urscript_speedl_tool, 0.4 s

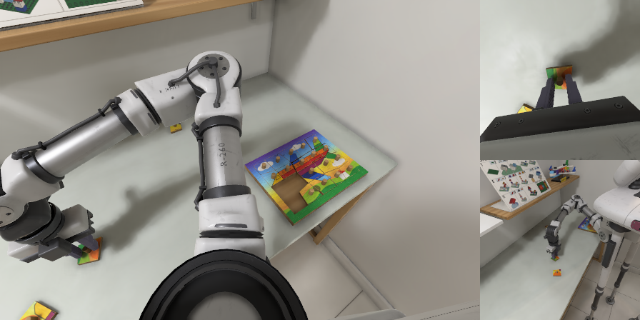R -342 481 142, 0 100 0, 87 0 50, 23. Base. Camera 507, 0 77 63, 100 0 0

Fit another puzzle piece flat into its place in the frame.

speedl(in_tool([0.001, 0.000, 0.005, 0.00, 0.01, 0.00]), a=5)
rq_move(255)
set_base([0.000, 0.000, 0.000])
